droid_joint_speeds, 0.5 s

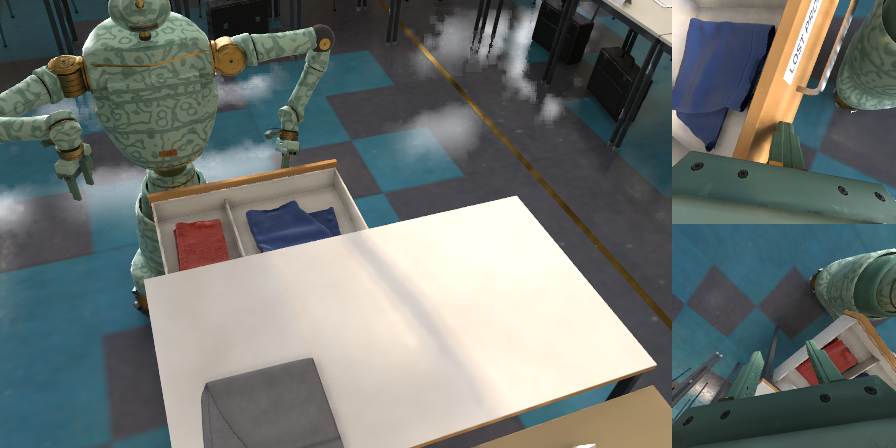R joints 94 61 -76 127 135 -123 -132, 404 -252 993, 2 0 -100, -87 50 -2, 60. L joints 20 98 -96 127 -58 -29 72, 196 387 738, 47 -27 -84, -88 -15 -44, 0. Torso joints 285. Base. Camera 1845 -30 2150, -67 25 -70, 32 95 4

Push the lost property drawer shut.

[0.00, 0.00, 0.00, 0.00, 0.00, 0.00, 0.00, 0.45, 0.02, -0.02, 0.07, -0.01, 0.11, 0.08, -0.10, 1.00, 0.000, 0.000, 0.000, 0.000]
